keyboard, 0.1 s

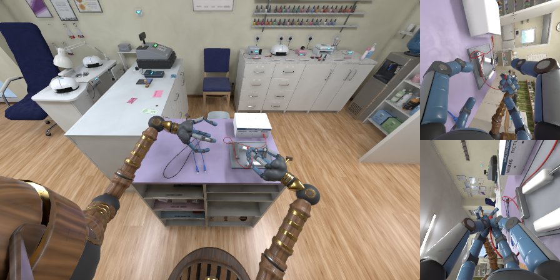R 206 573 465, -65 -1 76, -54 71 -45, 4, tips 0 -9 179, 12 0 179, 0 15 179, -12 0 180. L 2 573 566, 94 34 0, 28 -77 57, 123, tips 0 75 179, 64 0 179, 0 -68 179, -66 0 179. Base. Camera 702, 0 72 69, 100 0 0

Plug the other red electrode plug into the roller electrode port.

R> d22 f4 s16 e2 x4 L> d9 r1 k5 j4 x19 thumb 0 -4 0 index -4 0 0 middle 0 3 0 ring 4 0 0
